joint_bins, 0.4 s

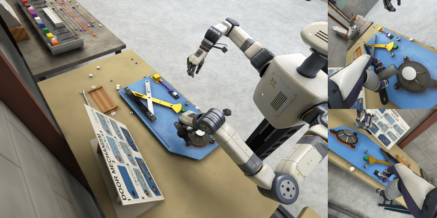R joints 126 88 -107 131 91 -69 22, 421 -300 164, 0 0 -100, 91 42 0, 26, tips 14 26 124, 24 67 125, 6 67 125, -10 40 66, -21 39 60. L joints 75 27 -57 89 87 -80 -19, 569 32 132, 1 0 -100, -25 97 0, 25, tips 15 -26 124, 24 -66 125, 6 -67 125, -10 -43 56, -22 -42 51. Torso joints 616. Base. Camera 838 439 826, -20 -60 -77, -97 25 6

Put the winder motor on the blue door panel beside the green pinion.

128 128 128 128 127 129 128 71 128 128 128 128 128 128 128 128 128 128 128 128 128 128 128 134 94 121 107 152 114 76 28 128 128 128 128 128 128 128 128 128 128 128 128 128 128 128 129 128 128 128
